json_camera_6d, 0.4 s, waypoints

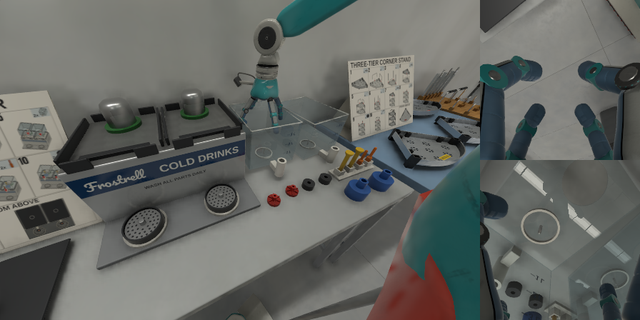R 72 -131 522, 0 76 65, 94 -22 26, 115, tips 0 -59 117, 91 0 113, 0 69 125, -89 0 114. L -458 250 -45, -1 76 65, 79 -39 47, 45, tips 0 30 123, 29 0 123, 0 -29 123, -29 0 123. Base. Head -38 40. Camera 1105, 0 -77 -64
{"right": {"position": [0.072, -0.131, 0.522], "rotation": [-0.345, -0.608, 0.715, 0.939, -0.221, 0.264], "gripper": 0.115, "thumb": [0.000, -0.059, 0.117], "index": [0.091, 0.000, 0.113], "middle": [0.000, 0.069, 0.125], "ring": [-0.089, 0.000, 0.114]}, "left": {"position": [-0.458, 0.250, -0.045], "rotation": [-0.616, -0.513, 0.598, 0.787, -0.394, 0.474], "gripper": 0.045, "thumb": [0.000, 0.030, 0.123], "index": [0.029, 0.000, 0.123], "middle": [0.000, -0.029, 0.123], "ring": [-0.029, 0.000, 0.123]}, "base": [0.000, 0.000, 0.000], "head": [-0.665, 0.697]}

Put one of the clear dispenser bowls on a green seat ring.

{"right": {"position": [0.071, -0.187, 0.467], "rotation": [-0.343, -0.609, 0.715, 0.939, -0.218, 0.264], "gripper": 0.126, "thumb": [0.000, -0.119, 0.065], "index": [0.121, 0.000, 0.061], "middle": [0.000, 0.122, 0.058], "ring": [-0.121, 0.000, 0.059]}, "left": {"position": [-0.458, 0.250, -0.045], "rotation": [-0.617, -0.506, 0.603, 0.787, -0.397, 0.472], "gripper": 0.046, "thumb": [0.000, 0.030, 0.124], "index": [0.030, 0.000, 0.123], "middle": [0.000, -0.030, 0.123], "ring": [-0.030, 0.000, 0.123]}, "base": [0.000, 0.000, 0.000], "head": [-0.667, 0.703]}
